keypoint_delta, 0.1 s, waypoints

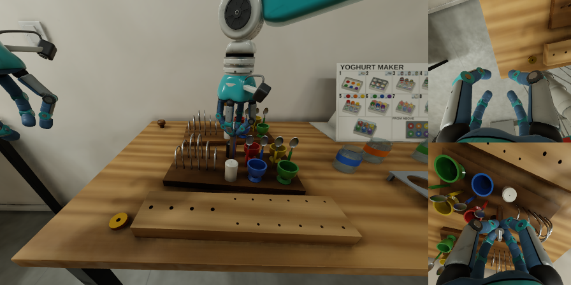R 49 155 325, 0 100 1, -89 0 45, 9, tips 0 -11 122, 10 0 122, 0 12 122, -12 0 122. L -312 94 216, 0 100 0, 86 0 50, 44, tips 0 28 123, 28 0 123, 0 -28 123, -29 0 123. Base. Head 0 30. Camera 284, 0 50 86, 100 0 0

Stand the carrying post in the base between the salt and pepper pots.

R499500500485501496515501503t500513492i479499487m501483490r521499487 L498500500500500498507501502t500501500i500500500m500499500r500500500 B500500500
